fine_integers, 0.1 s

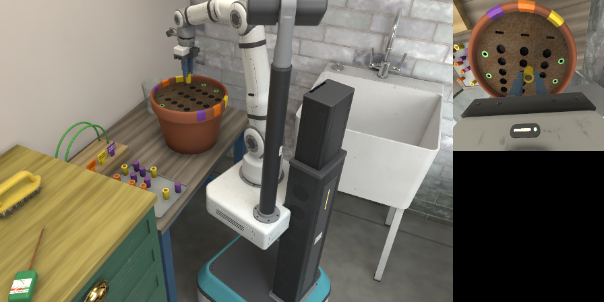R 524 -85 315, 0 1 -100, 17 -99 -1, 22. Base. Camera -576 920 1046, 52 -60 -61, -75 -67 1
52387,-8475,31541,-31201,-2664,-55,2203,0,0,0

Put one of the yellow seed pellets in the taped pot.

54751,-12871,30096,-31269,-2649,-89,1312,0,0,4
